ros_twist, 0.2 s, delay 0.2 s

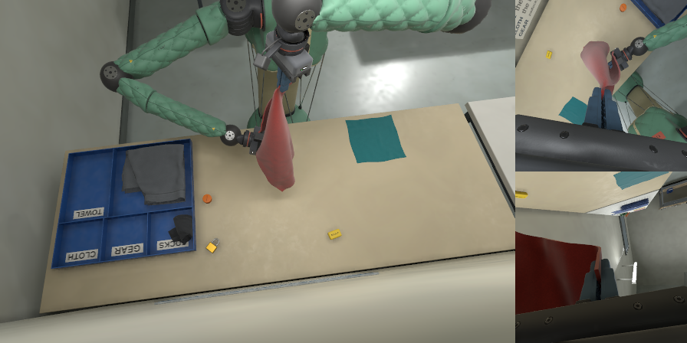R 592 -162 244, 34 93 -14, -94 34 0, 3. L 649 -192 692, 1 -6 -100, -92 -38 1, 3. Base. Camera 1086 -317 1237, -37 4 -93, 17 99 -2

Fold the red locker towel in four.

right_twist: {linear: {x: 0.000, y: 0.000, z: 0.000}, angular: {x: 0.00, y: 0.00, z: 0.00}}
right_gripper: {position: 0.000}
left_twist: {linear: {x: 0.002, y: 0.000, z: -0.001}, angular: {x: 0.00, y: 0.00, z: 0.00}}
left_gripper: {position: 0.000}
cmd_vel: {linear: {x: 0.000, y: -0.004}, angular: {z: -0.12}}
